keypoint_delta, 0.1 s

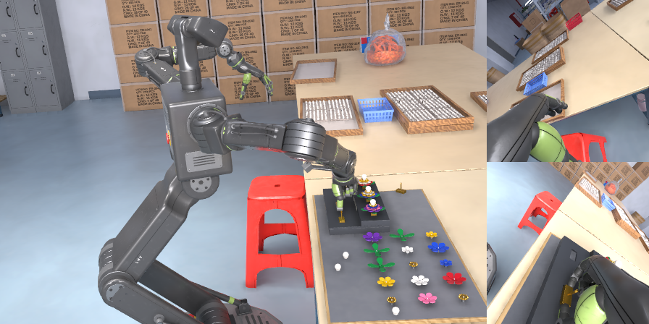R 228 785 1627, 0 100 0, 19 0 98, 17, tips 16 21 106, 18 63 108, 6 45 64, -10 42 57, -22 41 52. L 0 561 2230, 0 100 0, -98 0 -21, 96, tips 15 12 123, 21 -106 124, 4 -106 125, -13 -107 122, -28 -104 102. Base. Camera 815, -3 35 94, 100 9 0

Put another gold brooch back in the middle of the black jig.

R500503500502499514497499485t499501499i501495498m500500500r500500500l500500500 L500500500500500500500500500 B500500500
